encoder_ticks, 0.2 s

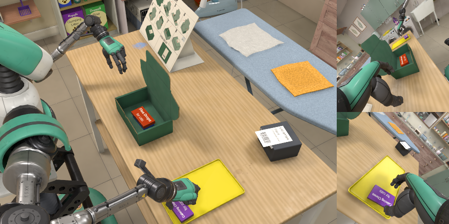R joints 50 114 -62 126 82 -31 20, 397 -419 67, 0 1 -100, 100 8 0, 60, tips 15 9 124, 24 84 125, 6 85 125, -10 40 66, -22 39 59. L joints 27 44 5 109 94 -94 -46, 448 238 137, 7 -25 -97, -27 93 -26, 73, tips 15 -3 124, 24 -91 126, 6 -91 125, -10 -40 66, -22 -39 60. Torso joints 234. Base. Camera 131 -896 1026, 31 63 -71, 88 -47 -3
2620,3343,1346,3484,2981,1701,2279,60,15,9,124,24,84,125,6,85,125,-10,40,66,-22,39,59,2356,2543,2101,3291,3119,984,1530,73,15,-3,124,24,-91,126,6,-91,125,-10,-40,66,-22,-39,60,234,0,0,2048

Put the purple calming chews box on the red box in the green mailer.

2605,3322,1330,3473,2939,1719,2302,60,15,9,124,24,84,125,6,85,125,-10,40,66,-21,39,59,2357,2543,2100,3291,3119,984,1530,74,15,-3,124,24,-91,125,6,-92,125,-11,-40,66,-21,-39,60,234,0,0,2048
